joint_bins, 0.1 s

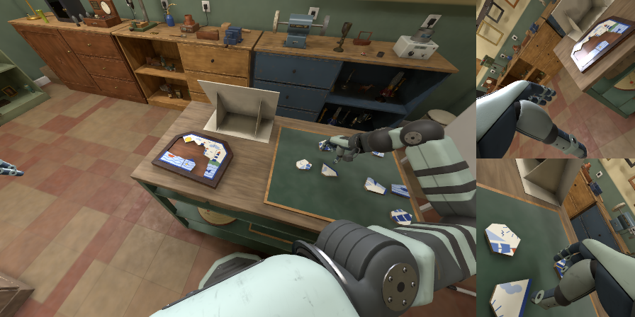R joints 129 111 75 112 78 9 -86, 355 -509 71, 0 0 -100, 100 -8 0, 40, tips 13 3 104, 13 75 105, 5 37 62, -8 34 55. L joints 169 71 47 99 80 -29 -88, 423 376 275, 1 0 -100, -87 50 -1, 81, tips 13 10 103, 18 -89 104, 3 -90 105, -11 -90 102. Torso joints 679. Base. Head -21 53. Camera 120 -28 565, 56 -22 -80, -37 -93 0

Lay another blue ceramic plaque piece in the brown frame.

103 138 148 124 121 123 125 125 128 128 128 128 128 128 128 128 128 128 128 128 128 128 128 128 128 128 128 255 128 128 128 128 128 128 128 128 128 128 128 128 127 128 128 128 128 128
